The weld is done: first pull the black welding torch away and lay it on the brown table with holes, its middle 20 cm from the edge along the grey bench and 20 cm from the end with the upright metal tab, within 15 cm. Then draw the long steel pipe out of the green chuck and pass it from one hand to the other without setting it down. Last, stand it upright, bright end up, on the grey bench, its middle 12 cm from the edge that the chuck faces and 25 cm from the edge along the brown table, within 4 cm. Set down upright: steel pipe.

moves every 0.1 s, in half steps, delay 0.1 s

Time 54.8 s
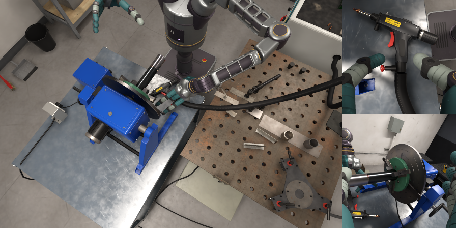C571 R425712449535507407413464465202t500381732i537616735m500616735r463616735e430622595 L495818399453584528560507580060t500546732i537338708m500457734r463338708e630728433

L496516507e494522494
Re496502495 L493530508
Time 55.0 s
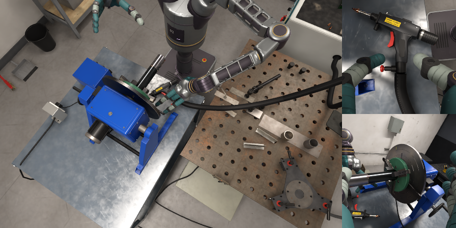C571 R425712449535507407414464465202t500381732i537616735m500616735r463616735e430622595 L495820399453584528560507580060t500546732i537338708m500457734r463338708e630728433

L491544508
L490556510
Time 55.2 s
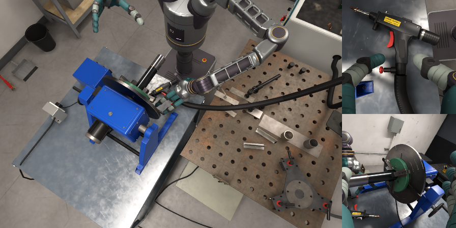C571 R425713449535507407413464465202t500381732i537616735m500616735r463616735e430621594 L494824400453584528560507580060t500546732i537338708m500457734r463338708e630732432

L488554509e487518490
Re494500494 L491552511e484500488
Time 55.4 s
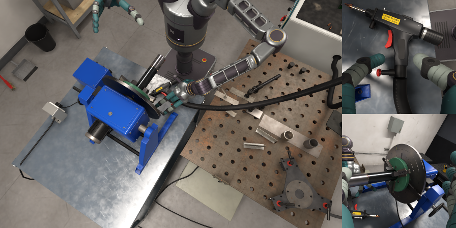C571 R425712449535507407413464465202t500381732i537616735m500616735r463616735e430622595 L493830401453583529560506580060t500546732i537338708m500457734r463338708e629736431

L495544509e487492490
L495532504
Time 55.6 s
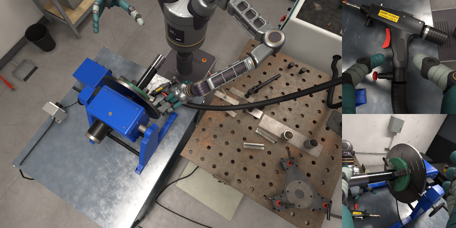C571 R425712449535507407413464465202t500381732i537616735m500616735r463616735e431622595 L492836402453583529560506579060t500546732i537338708m500457734r463338708e627736430

L500530504
L501518503
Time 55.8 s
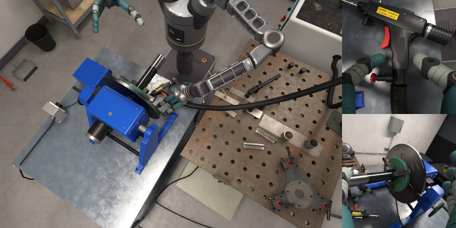C571 R425712449535507407413464465202t500381732i537616735m500616735r463616735e430622595 L492840402453583529560506580060t500546732i537338708m500457734r463338708e626736430

L502510501
hold
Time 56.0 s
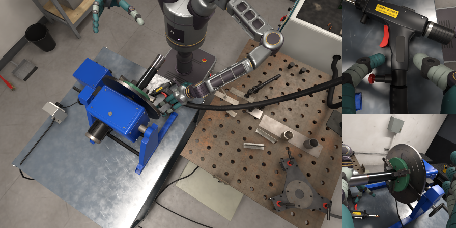C571 R425712449535507407413464465202t500381732i537616735m500616735r463616735e430622595 L492842402453583529560506580060t500545732i537338708m500457734r463338708e626737430

Lt500496500i500498498m500504500r500498498
Lt500496500m500505500
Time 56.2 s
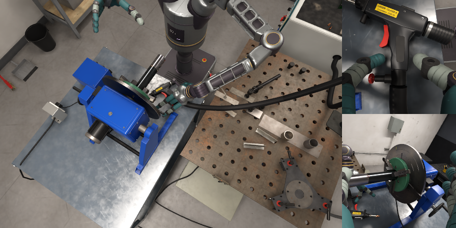C571 R425712449535507407413464465202t500381732i537616735m500616735r463616735e430622595 L492842402453583529560506580060t500545732i537338708m500457734r463338708e626738429

Lt500496500
Lt500496500m500505500
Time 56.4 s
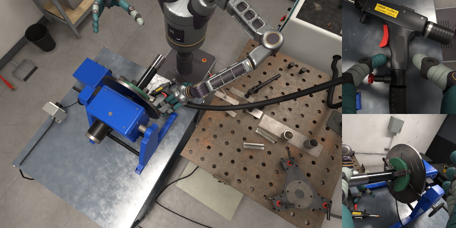C571 R425712449535507407413464465202t500381732i537616735m500616735r463616735e430622595 L492842402453583529560505580055t500544732i537338709m500461734r463338709e625737429

Lt500496500m500505500
Lt500496500m500505500
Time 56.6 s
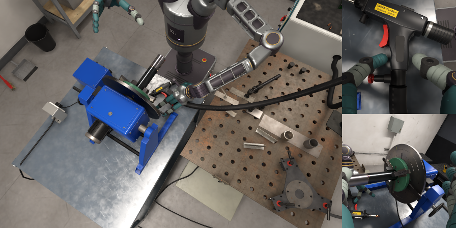C571 R425712449535507407413464465202t500381732i537616735m500616735r463616735e430622595 L492842402453584529560505580051t500543732i537339709m500464734r463339709e625737429

Lt500496500m500505500
Lt500496500m500505500
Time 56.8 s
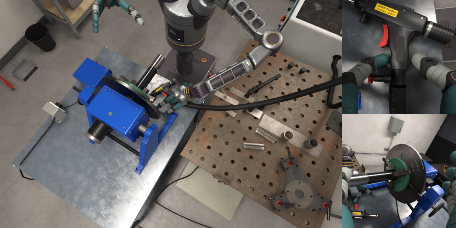C571 R425712449535507407413464465202t500381732i537616735m500616735r463616735e430622595 L492842402454584529560505580047t500542732i537339709m500467734r463339709e625737429

Lt500496500m500505500
Lt500496500m500505500
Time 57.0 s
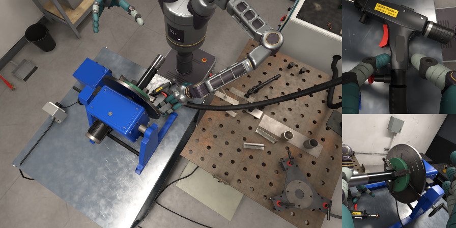C571 R425712449535507407413464465202t500381732i537616735m500616735r463616735e430622595 L492842402454584529560505580043t500541732i537339709m500470734r463339709e625737429

Lt500496500m500500501
Lt500495500m500499500
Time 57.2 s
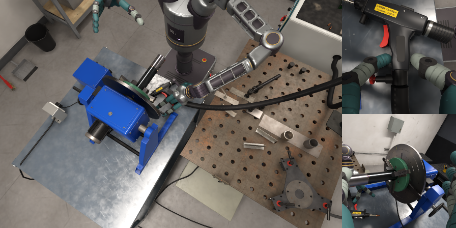C571 R425712449535507407413464465202t500381732i537616735m500616735r463616735e430622595 L492842402454584529560505580039t500539732i537339709m500472735r463339709e625737429

hold
Lt500501500m500502499
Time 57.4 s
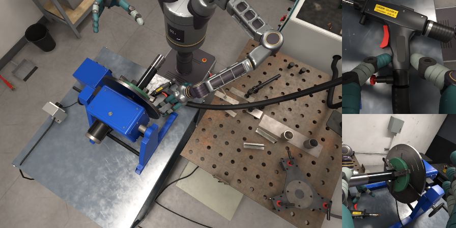C571 R425712449535507407413464465202t500381732i537616735m500616735r463616735e430622595 L492842402454584529560505580039t500538732i537339709m500471735r463339709e625737429

Lt500496499i500499499m500509498r500499499
Lt500488496i500503502m500520493r500503502
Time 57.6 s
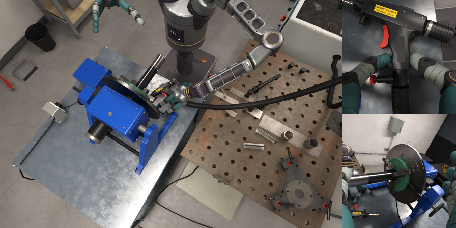C571 R425712449535507407413464465202t500381732i537616735m500616735r463616735e430622595 L492842402453584529560506580038t500538732i537339709m500472734r463339709e625737429

Lt500479494i500507506m500530488r500507506
Lt500476492i500509507m500532486r500509507
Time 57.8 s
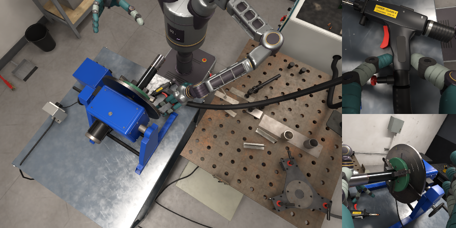C571 R425712449535507407413464465202t500381732i537616735m500616735r463616735e430622595 L492842402454584529560505580034t500537731i537344714m500475734r463344714e625737429

L499500502i500508506m500532486r500508506
L498492503i500508506r500508506
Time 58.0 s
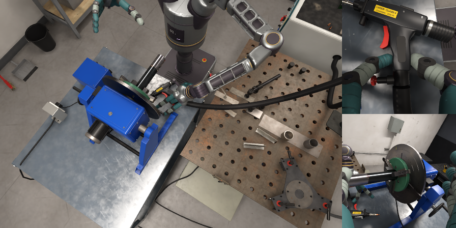C571 R425712449535507407413464465202t500381732i537616735m500616735r463616735e430622595 L492842402453584529560505580033t500537731i537349718m500476733r463349718e625737429

L496478502i500509506r500508506
L494458506i500506504
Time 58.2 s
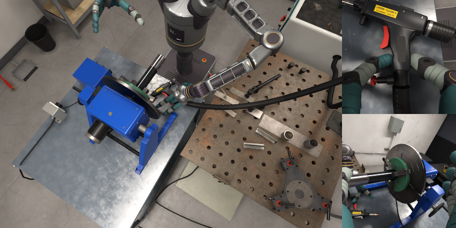C571 R425713449535507407413464465202t500381732i537616735m500616735r463616735e430622595 L492842402453584529560506580033t500537731i537354721m500476733r463354721e626737429

L494440506
L494426506i500503502r500501500
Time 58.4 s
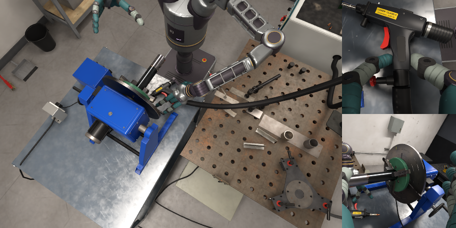C571 R425712448535507407414464465202t500381732i537616735m500616735r463616735e430622595 L492838402453584528560507580033t500537731i537358724m500476733r463358724e626735430

L503416502
L516412493r500501500
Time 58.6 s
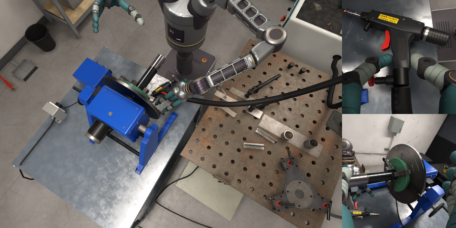C571 R425712449535507407414464465202t500381732i537616735m500616735r463616735e430622595 L491831402453584527560507580033t500536731i537360725m500476734r463359725e627730430

L530414485r500506503
L539414476r500508504
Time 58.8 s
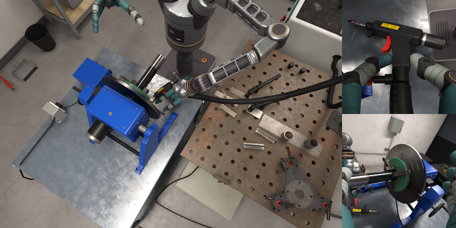C571 R425712449535507407414464465202t500381732i537616735m500616735r463616735e430622595 L494822401453584527560508580033t500536731i537361726m500476734r463360725e628725431

L546414471r500508504
L549418470r500507504
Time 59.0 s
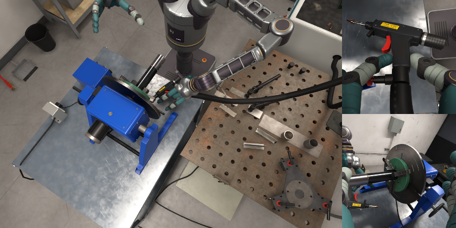C571 R425712449535507407414464465202t500381732i537616735m500616735r463616735e430622595 L498814398453584527560508580033t500536731i537361726m500476734r463366728e630720434

L543428474r500507503
L531442481
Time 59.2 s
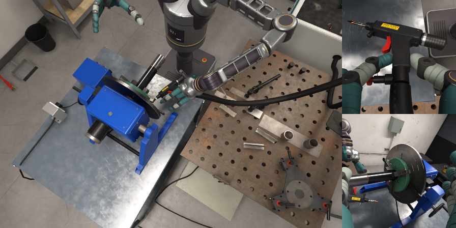C571 R425712449535507407414464465202t500381732i537616735m500616735r463616735e430622595 L504806395453584527559508580033t500536731i537361726m500476734r463370730e633717436

L519458488e498498499
L507476495r500503501
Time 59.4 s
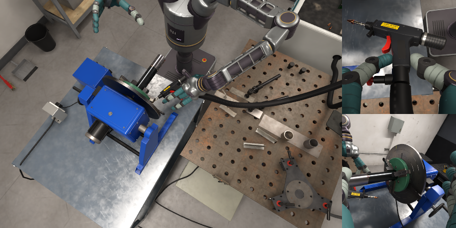C571 R425712449535507407414464465202t500381732i537616735m500616735r463616735e430622595 L507801393453584527560508580033t500536731i537361726m500476734r463374731e634714438

hold
hold
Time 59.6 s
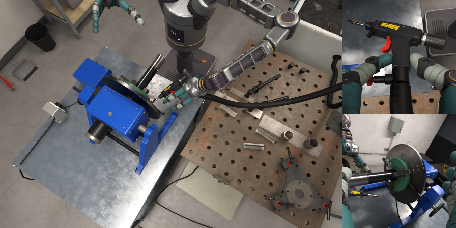C571 R425712449535507407413464465202t500381732i537616735m500616735r463616735e430622595 L507800392453584528560507580033t500536731i537361726m500476734r463375732e635714438

hold
hold
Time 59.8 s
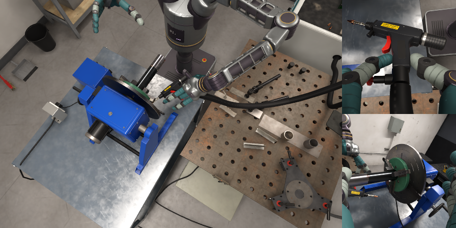C571 R425712449535507407414464465202t500381732i537616735m500616735r463616735e430622595 L507800392453584528560507580033t500536731i537361726m500476734r463376732e634715438

hold
L500490504
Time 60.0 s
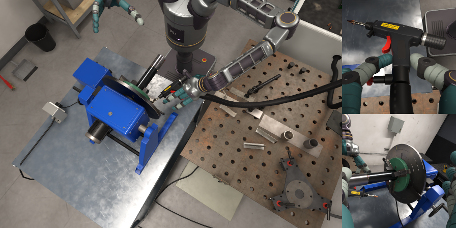C571 R425712449535507407414464465202t500381732i537616735m500616735r463616735e430622595 L507800392453584528560507580033t500536731i537361726m500476734r463376732e634715438

hold
hold
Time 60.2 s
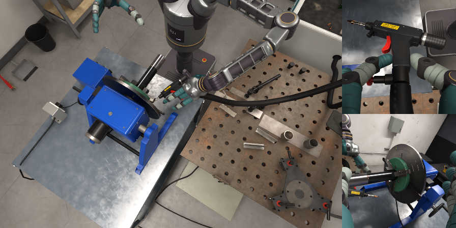C571 R425712449535507407413464465202t500381732i537616735m500616735r463616735e430622595 L507800392453584528560507580033t500536731i537361726m500476734r463376732e634715438

hold
hold
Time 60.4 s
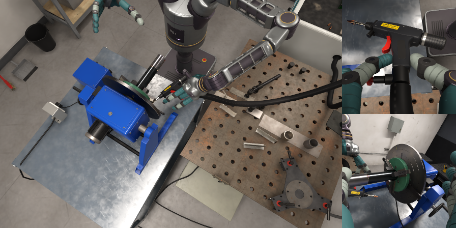C571 R425712449535507407413464465202t500381732i537616735m500616735r463616735e430622595 L507800392453584528560507580033t500536731i537361726m500476734r463376732e634715438

R501498503499498502500t500504500i500496500m500496500r500496500 L509492496502498501500
R501502498499494506500t500509500i500491500m500491500r500491500 L521494487502492501500
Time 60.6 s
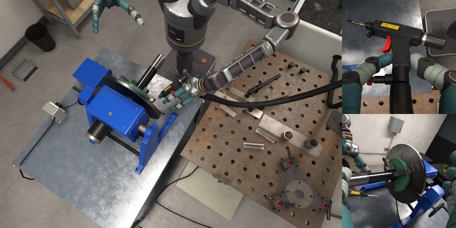C571 R425712449535507407414464465202t500381732i537616735m500616735r463616735e430622595 L507800392453584528560507580033t500536731i537361726m500476734r463376732e634715438

R503506490499490511500t500511500i500489500m500489500r500489500 L543498469500484500500
R507510483500486516500t500510500i500489500m500489500r500489500 L560500456500478500500
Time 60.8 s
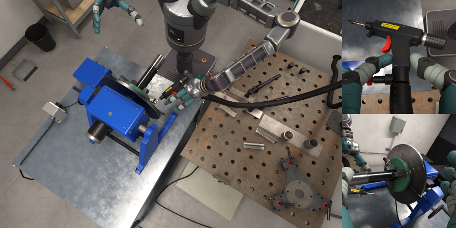C571 R425713448537508408416461463193t500388732i537609735m500609735r463609735e429622594 L510801390452584526557507582033t500536731i537361726m500476734r463376732e635715439

R507514479499484522500t500508499i500489499m500489499r500489499 L574502443502474501500
R508516477498482524500t500506499i500489499m500489499r500489499 L584504437502470501500
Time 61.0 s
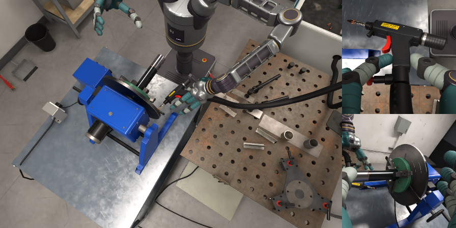C571 R427715445542510410421455458179t500394733i537602735m500602735r463602735e427623591 L517802384450584522549507587033t500536731i537361726m500476734r463376732e639714442

R509518475498480524500t500506500i500489500m500489500r500489500 L587504432500466500500
R509516475501480523500t500507500i500488500m500488500r500488500 L586504434500466500500e531508531
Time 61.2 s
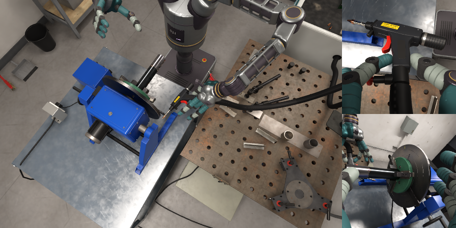C571 R428717442548514413429448453168t500398732i537594734m500594734r463594734e424624588 L526804376447583516539506592033t500536731i537361726m500476734r463376732e642714446

R509516475501480523500t500508500i500487500m500487500r500487500 L585502436498468499500
R509514475498482524500t500509500i500488500m500488500r500488500 L586504434498468499500
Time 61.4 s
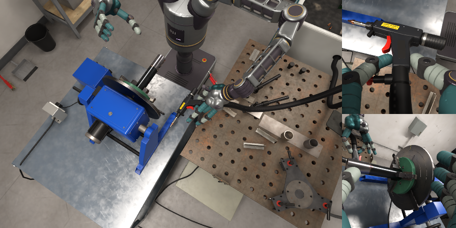C571 R429719439553518417438442447156t500402732i537586734m500586734r463586734e421625584 L535805369446583510527506596033t500536731i537361726m500475734r463376732e646715449

R509516475498482524500t500509499i500488500m500488500r500488500 L586504434498466499500
R508516477500482525500t500510499i500488500m500488500r500488500 L585504436498466499500
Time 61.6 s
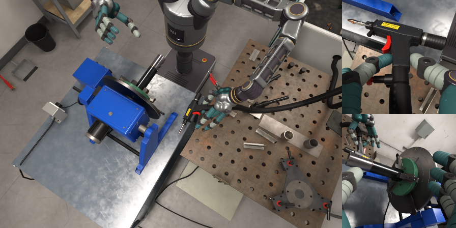C571 R431722436558522421448436444143t500407732i537579734m500579734r463579734e418626580 L545806361445583504515506599033t500536731i537361726m500475734r463376732e649715452

R509516475500482525500t500511500i500488500m500488500r500488500 L581510438498468499500
R509514475498482524500t500511500i500489500m500489500r500489500 L572520442498472499500
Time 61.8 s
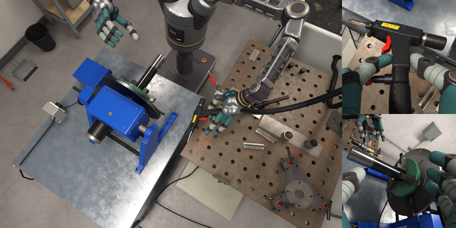C571 R432724433561528426459431440130t500413732i537571734m500571734r463571734e416627576 L554808354445584497503506600033t500536731i537361726m500475734r463376732e650715455

R510516474498482524500t500512500i500495500m500495500r500495500 L561542450498480499500
R510516474498482524500t500512500i500497500m500497500r500497500 L547560458498486499500
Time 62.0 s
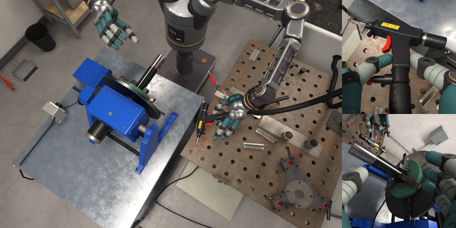C571 R433726430564533430470428438117t500419732i537564734m500564734r463564734e415628572 L561812347446584492494505600033t500536731i537361726m500475734r463376732e651716455

R510516474500482525500t500512500 L538580466
R511514476500480525500t500503500i500499500m500499500r500499500 L529592473
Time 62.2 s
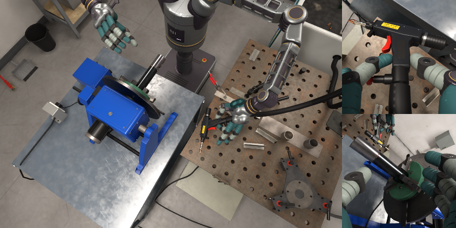C571 R434729427566538435481425437109t500426732i537564734m500564734r463564734e414629568 L566820342446584491490505599033t500536731i537361726m500475734r463376732e651721454

R511514476498480524500t500504500i500496500m500496500r500496500 L524596474
R514514476498482524500i500499500m500499500r500499500 L524596474
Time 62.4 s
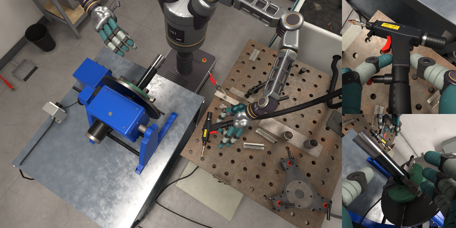C571 R436731424567544441494424436105t500430732i537563734m500563734r463563734e413630564 L570831339446583491490505599033t500536731i537361726m500475734r463376732e650729452

R512514475497482526500t500505500 L524596474
R514514476499482527500i500499500m500499500r500499500 L523596476e471558474
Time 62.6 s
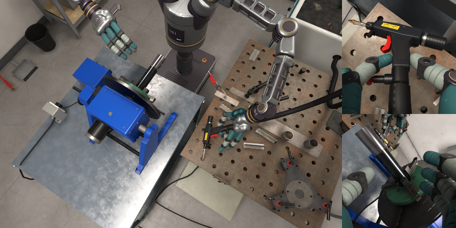C571 R437733421567550445505423436102t500431732i537561734m500561734r463561734e412631560 L572843336446583491491505599033t500536731i537361726m500475734r463376732e647737449

R512514475500482525500t500510500i500495500m500495500r500495500 L523594476e468550475
R512514475498482524500t500502500i500499500m500499500r500499500 L522588478e465540473
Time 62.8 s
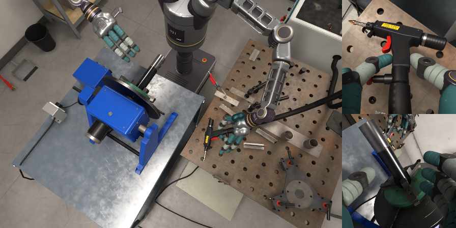C571 R439735418566556450518424438099t500434732i537561734m500561734r463561734e413632556 L575854333445583491491505599033t500536731i537361726m500475734r463376732e644744446

R512516475497480526500i500502500m500502500r500502500 L520578486e467538474
R514514476497480526500 L517564491e471540481
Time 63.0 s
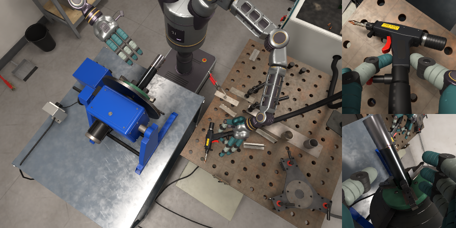C571 R440737415564562455529425440094t500437732i537559734m500559734r463559734e413633552 L578865331445583491490505599033t500536731i537361726m500475734r463376732e640750443

R513516477498482524500 L513552498e480540491
R514514476498482524500 L509546500e483536497
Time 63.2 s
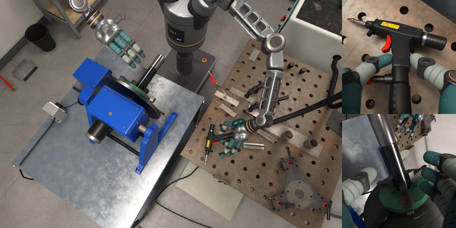C571 R441740412562567459541428443097t500436732i537561734m500561734r463561734e414633547 L580872329445583490490505599033t500536731i537361726m500475734r463376732e637754441

R514514476497482526500 L507544504e482532495
R515516474499482527500 L504544505e477522487
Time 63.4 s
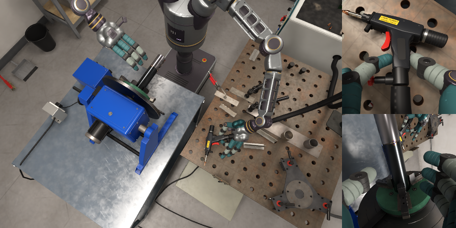C571 R443742409559572463551432447098t500436732i537562734m500562734r463562734e416634543 L581877329446583489490506599033t500536731i537361726m500475734r463376732e636758441

R513514477498484524500 L504538505e475512483
R511510481498486520500 L504530505t500483495m500525490e477512487
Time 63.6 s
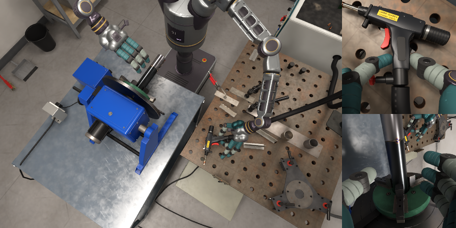C571 R444744406554577467561437452098t500436732i537562734m500562734r463562734e418635538 L581883329445583489490506599033t500536731i537361726m500475734r463376732e634761441

R506506490497490514500 L504518505t500494498m500509497e481510489
R503502495498494508500 L500508504499500497500t500501500m500500499
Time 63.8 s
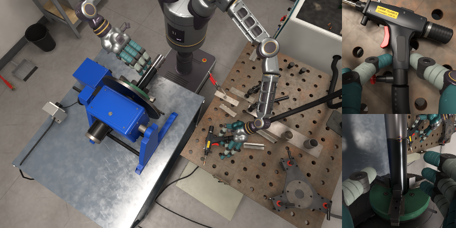C571 R445746404551581470567441455098t500436732i537562734m500562734r463562734e420635535 L582886329445583489489506599033t500535731i537361726m500475734r463376732e633763439

R502500501500498504500 Lt500502500m500499500
R501498503 Lt500502500m500499500
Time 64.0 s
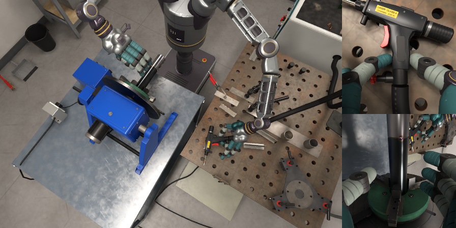C571 R445746403549582470570443457098t500436732i537562734m500562734r463562734e421635533 L582886329445583489489506599036t500537731i537361726m500473734r463376732e632763439

L500500504t500503500m500499500
Lt500506500i500495497m500493500r500493497
